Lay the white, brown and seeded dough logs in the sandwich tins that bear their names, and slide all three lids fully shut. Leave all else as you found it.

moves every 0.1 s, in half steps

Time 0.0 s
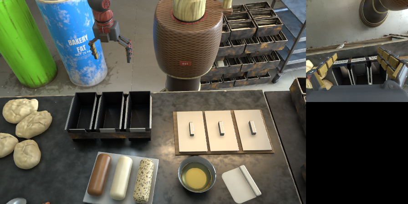C552 R448684454499600500599500489132e503542504

R504496502
B503498500
B511495500
R500498500 B518491500
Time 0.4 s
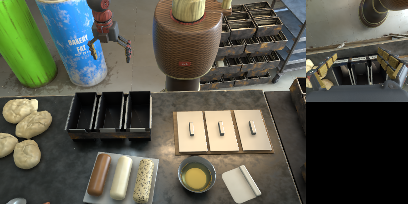C552 R447684452499600499599501489132e502542502

B520490500
B515492500
hold
hold
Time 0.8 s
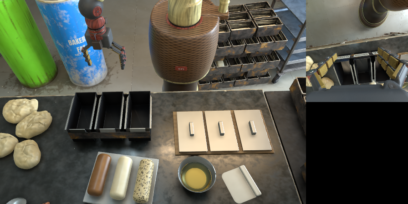C552 R442685446500600500599500489132e498542497

hold
hold
hold
R496502494
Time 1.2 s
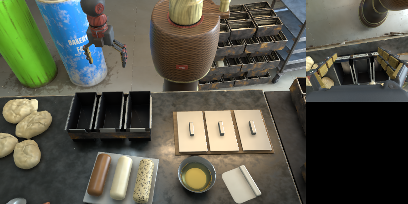C552 R443684447499600500599500489132e498542497

hold
hold
hold
hold
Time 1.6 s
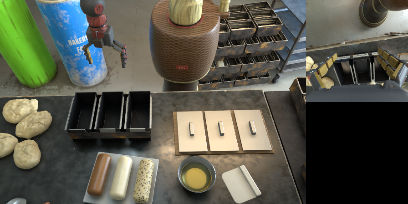C552 R443684447500600500599500489132e498542497

R509498478500500500460
R517500450500500500460
R526500428500500500460
R531498413500502500500
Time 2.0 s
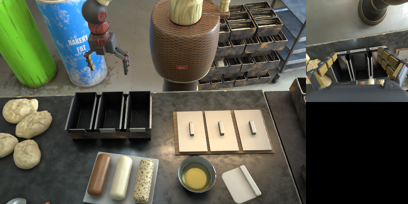C552 R447685435500600500599500489130e498543492

R535498406
R535498406498500499460
R535500406498500499460
R533500405497502501460
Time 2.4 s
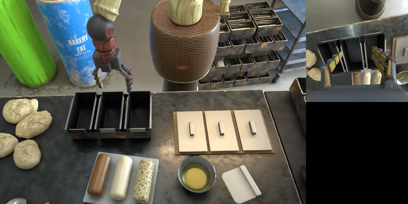C552 R454685413500600501599500488099e499547480

R533500405497502501464
R534498403
R534498403
R534498403498502499500
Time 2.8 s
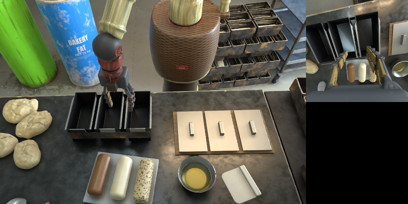C552 R462686392499600501599501487068e500553468

R533500405
R533500405
R533502405
R533506405
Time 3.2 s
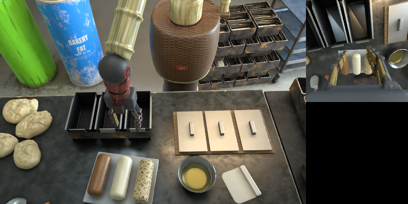C552 R468686373500600501599500486068e502562455

R533512405498502499500
R532518406
R533526409497502501500
R531534413
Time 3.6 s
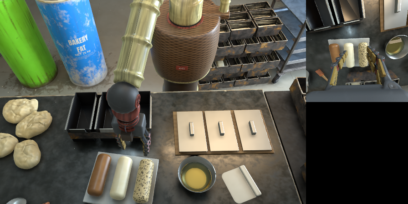C552 R475691352500600501599500485068e504575442

R527544422
R523552433
R516548452
R510534471
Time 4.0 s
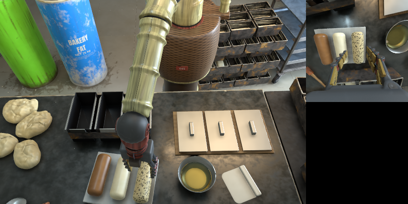C552 R481703336500600501599501485068e506591430

R503514490
R502502501
hold
hold
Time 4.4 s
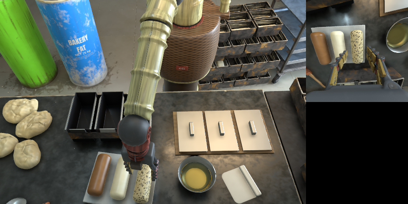C552 R481704335500600500599500485068e506593429

hold
hold
R498494504
hold
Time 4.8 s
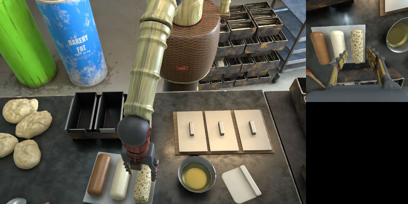C552 R481704335500600500599500485068e506593429

hold
R500496504
hold
hold
R501520503
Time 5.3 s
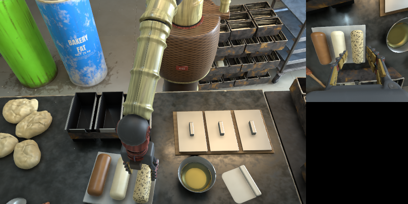C552 R481704335500600500599500485068e506593429

R502544501
R502562501
R503562499498500499489
R501554503
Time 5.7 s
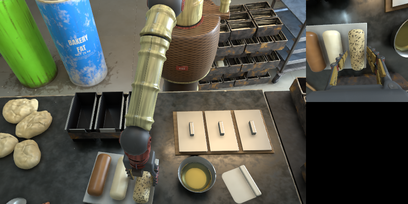C552 R481718335500600500599500485068e505600427

R501540503
R501518503
R501504503500500500500
hold
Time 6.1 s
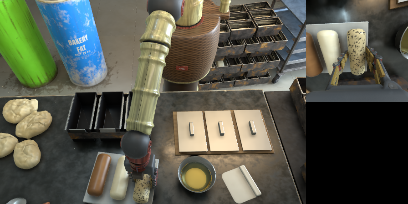C552 R481722335500600500599500485059e505604426

R501496503500500500482
hold
hold
hold
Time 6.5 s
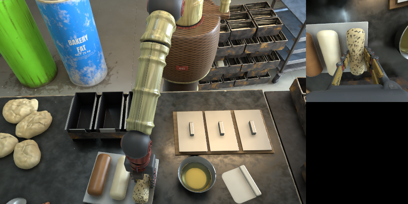C552 R481722334500600500599500485044e505604426

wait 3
R500498504500500500497
hold
R499498502
R499498502
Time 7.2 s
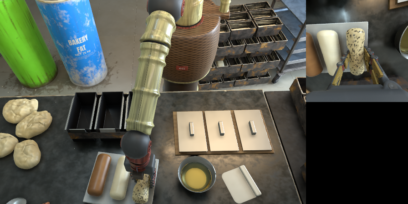C552 R481722334500600500599500485043e505604426

hold
hold
R500472504
R501444503
R499412502
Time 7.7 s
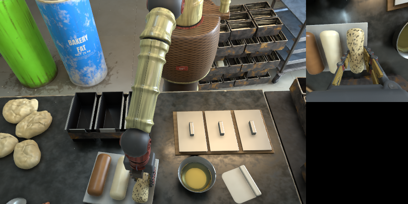C552 R481717334500600500599500485043e505601427

R498392504
R494384508
R486388518
R472402533
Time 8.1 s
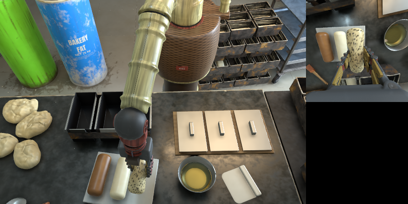C552 R480695336500600500599500485043e506587432

R458414548500498500500
R443438563500496500500
R435458575501494498500
R430480579503494499500
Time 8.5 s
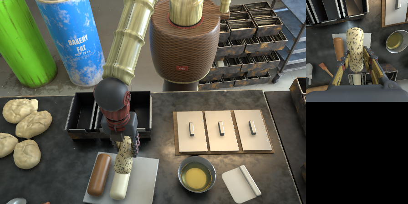C552 R468682349501600499599499487042e501574442

R428490580502496501500
R429498581502496501500
R431496582500494500500
R431494582
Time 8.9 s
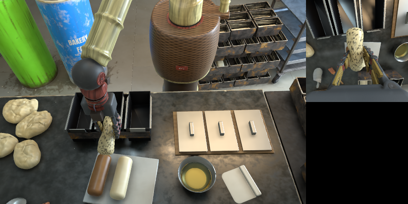C552 R452682366501600499600499491042e494568452

R431494582502496501500
R432496580502494501500
R432498580
R432496580502496501500
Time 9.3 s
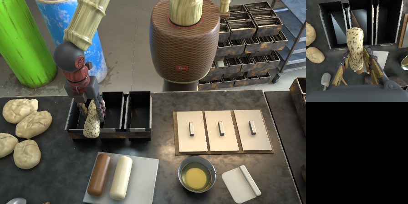C552 R436682383501600500600499494042e487564461

R430494579499494502500
R433494578
R439496575502496501500
R453496557502496501500
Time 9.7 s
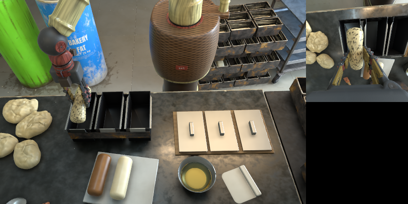C552 R421682399501600499600499498042e481561469

R468496540
R486494520
hold
hold
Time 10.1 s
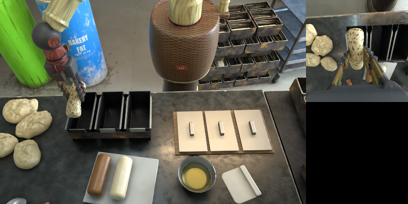C552 R416683404501600500600499499042e479561471

hold
hold
R503492504
hold
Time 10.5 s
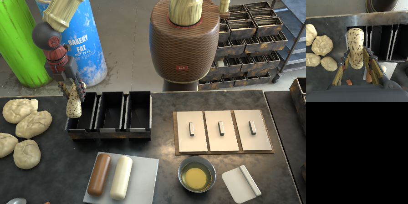C552 R416682404501600500600499499042e479561471

hold
hold
R504516502
R503538504
R504560505
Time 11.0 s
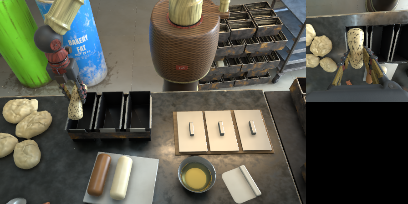C552 R416687404501600500600499499042e478563470

R504568502499500502500
R505572503
R505572503
R504566502
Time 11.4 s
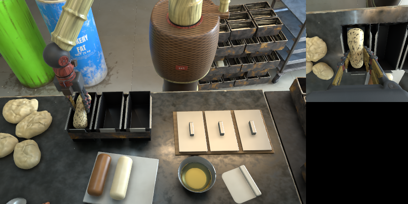C552 R417704404500600500600500499042e474571466

R503560504
R501546503
R503538504
R504530502
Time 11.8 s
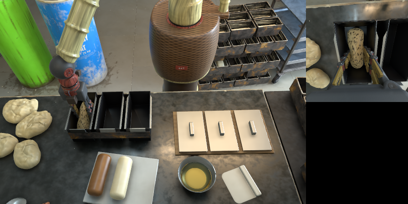C552 R416716404500600500600500499042e471577463

R504528502500500500505
R502516501
hold
hold
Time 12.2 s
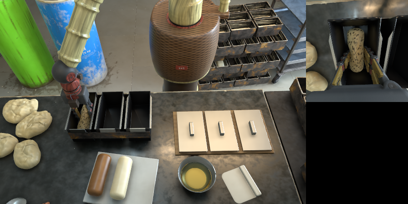C552 R417720404500600500600500499046e470580461

hold
hold
R504472502
R502444501
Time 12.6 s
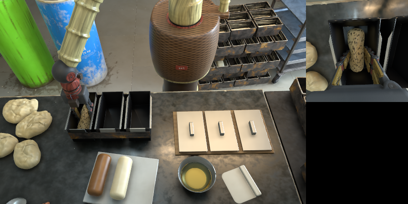C552 R417719405500600500600500499047e470579462

R502416501
R504404502
R504396497
R507398486500500500521
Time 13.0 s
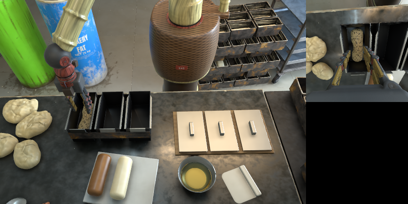C552 R417699404500600499600500499047e475569467

R516420459502502501500
R527448429502506501500
R535478410501508498500
R536496404501508498500
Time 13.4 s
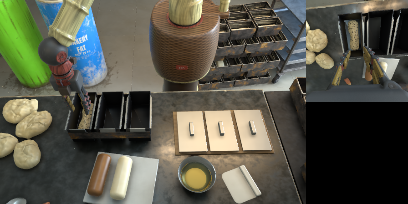C552 R422687391500600500600500495048e480568462

R536504404500508500500
R537506406499510502500
R537508409497510501500
R538514407497508501500
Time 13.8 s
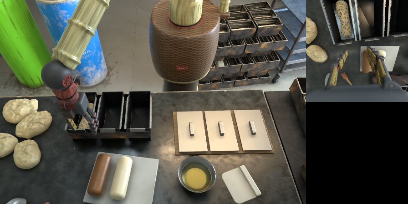C552 R429690369500600501599500488068e482577450

R536522408497508501500
R535530410498506499500
R531538417
R529544430
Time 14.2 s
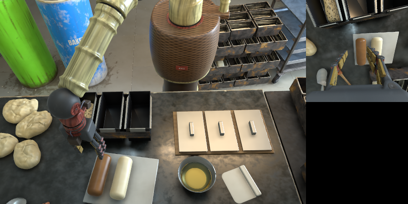C552 R436695352500600501599500484068e484594437

R522540448
R515530470
R508512488
R504500500
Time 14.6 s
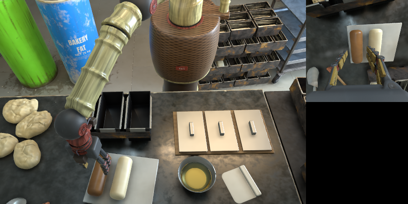C552 R440704341500600501599500484068e485604432

R501494503499500502500
hold
R504498502
hold
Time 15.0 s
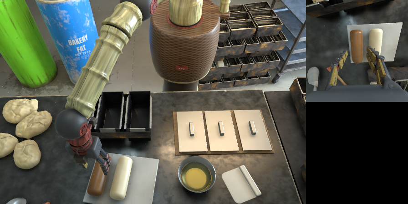C552 R440704341500600501599500484068e485604432

hold
R503518504
R503542504
R503560504498500499500
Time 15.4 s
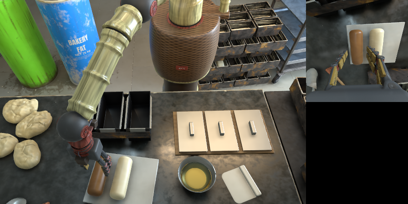C552 R440709341500600501599500484068e484607431

R501560503498500499489
R502554505
R503542504
R503520504
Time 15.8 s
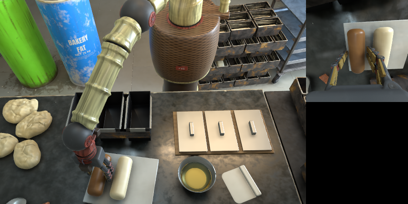C552 R440721341500600500599500484068e483614430

hold
hold
R503494504499500502481
hold
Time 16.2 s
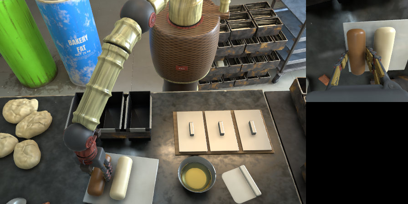C552 R440722341500600500599500484056e483614430

hold
hold
hold
hold
R503498504500500500496
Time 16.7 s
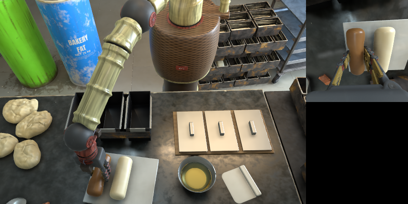C552 R440722341500600500599500484044e484614430

hold
hold
hold
hold
hold
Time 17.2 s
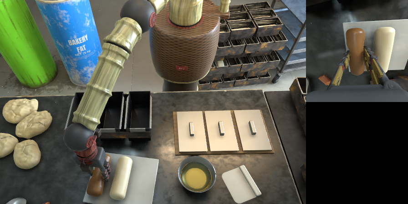C552 R440722341500600500599500484043e483614430

R501472503
R501442503
R502408501
R504386505
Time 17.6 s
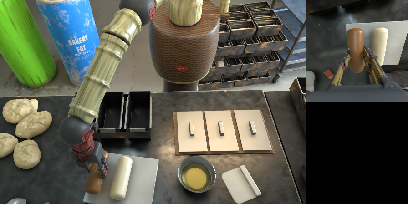C552 R439713341500600500599500484042e484608431

R506378514500500500496
R506386528500500500509
R506402550500498500500
R508416572501496498490
